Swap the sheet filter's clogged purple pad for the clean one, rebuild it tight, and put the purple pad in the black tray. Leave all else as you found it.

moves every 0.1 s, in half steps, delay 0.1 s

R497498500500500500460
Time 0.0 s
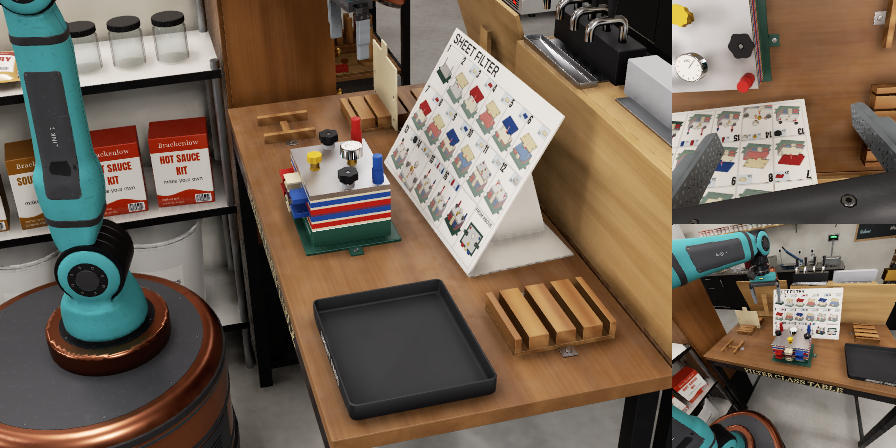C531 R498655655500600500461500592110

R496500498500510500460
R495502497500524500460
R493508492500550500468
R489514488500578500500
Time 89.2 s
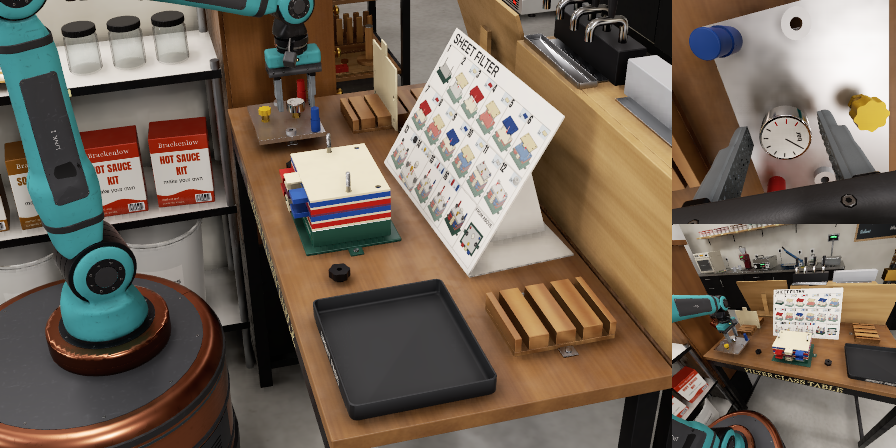C531 R469709714500600500403500478056

R493410456500520500500
R489436414500538500500
R485462383500552500500
R485474370500558500500
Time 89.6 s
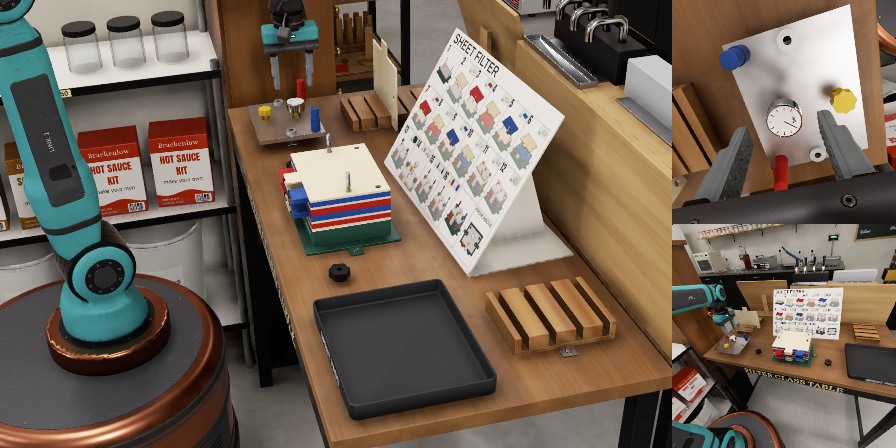C531 R468695708500600500401500487056

R483482366500560500500
R485484364498562501500
R485482364497562500500
R486484363497562500486
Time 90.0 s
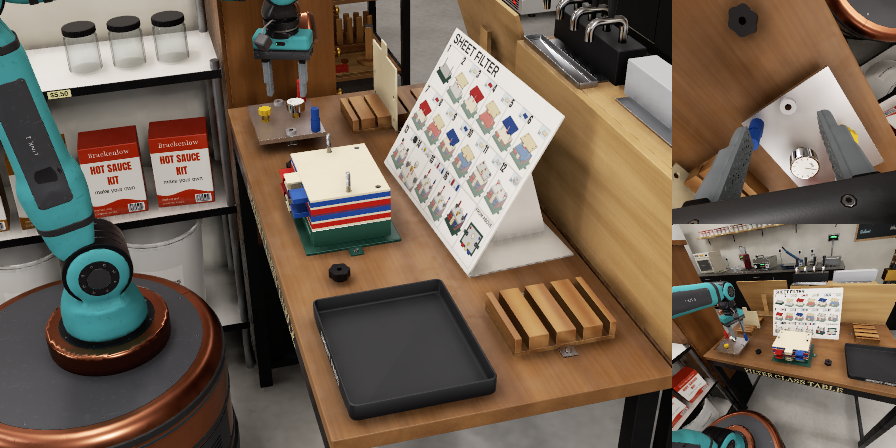C531 R466692687500600501402500520056

R488486362497560500500
R492490361497558500500
R499492362497556500500
R506496362497554500500
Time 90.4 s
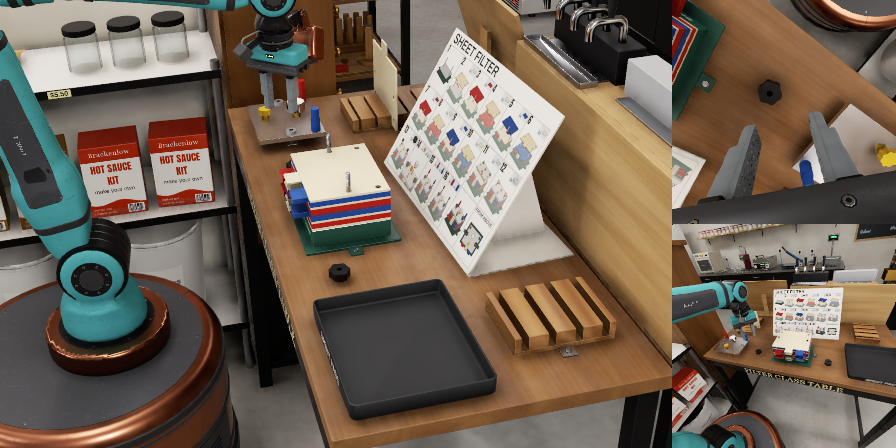C531 R465689665500600501415499552042

R515502362497552500500
R520506362497550500500
R523508363497548500500
R523508363497548500500
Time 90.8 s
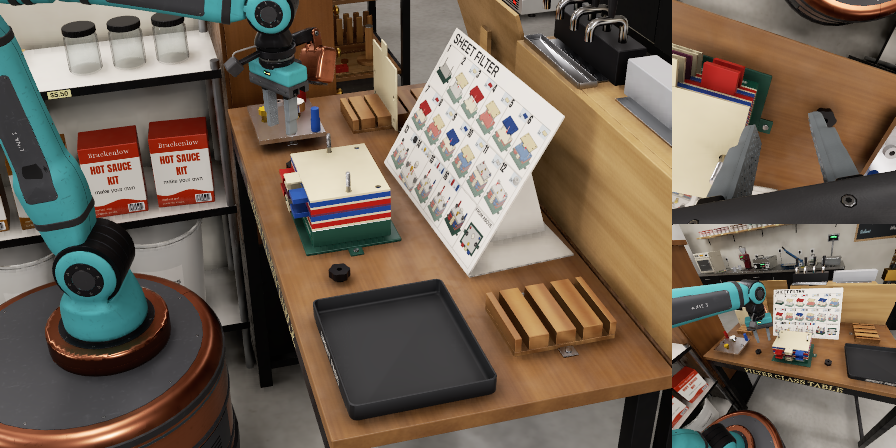C531 R467689642500600501434499575042

R523508363497548500500
R525508364497546500500
R523508371497544500500
R520508384497540500500
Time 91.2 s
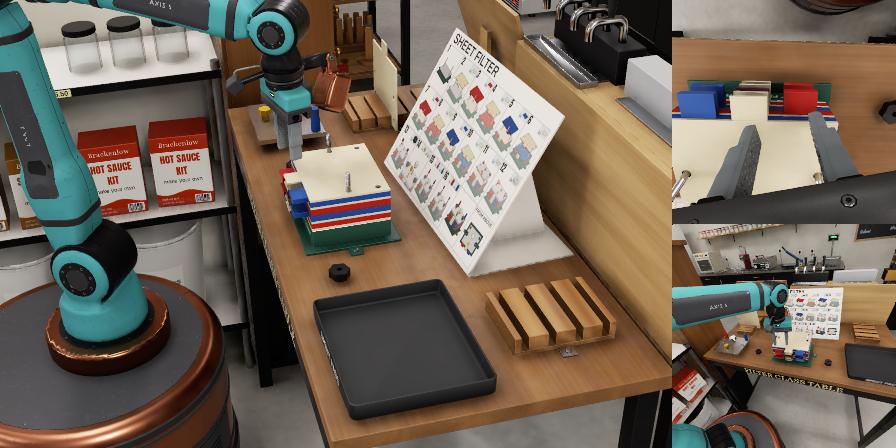C531 R471691620500600501457499590042

R516506409497532500500
R511504434499522498500
R507502462500512500500
hold
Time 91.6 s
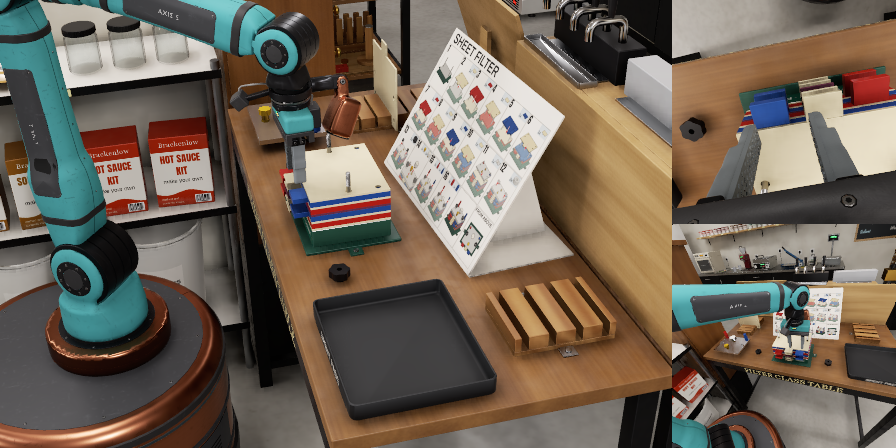C531 R474692604500600500475500597042

hold
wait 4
R497498503
hold
hold
